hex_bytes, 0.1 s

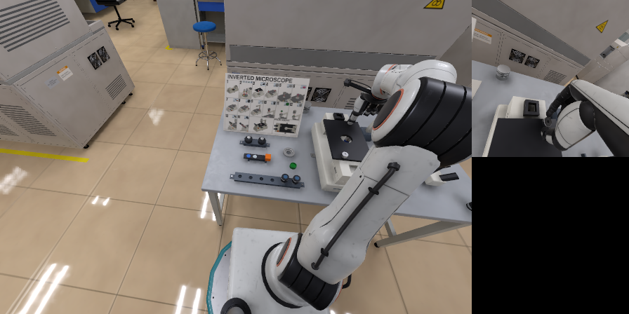R 546 544 628, 0 100 0, 60 0 80, 14, tips 20 41 176, 25 90 177, 9 63 108, -13 57 96, -30 57 86. Base. Camera 1435, 0 80 60, 100 0 0

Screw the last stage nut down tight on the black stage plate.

800800800800800800F877C482E7FA8367D37FA800800800800800800800800800800800800
